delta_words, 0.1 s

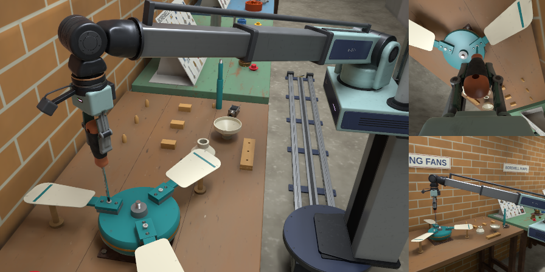R -218 449 668, 0 100 0, -75 0 67, 34. Base. Camera 1601, 1 54 84, 100 -2 0

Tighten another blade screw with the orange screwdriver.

R right 1 up 2 near 1 ccw 4 close 9 B500500500
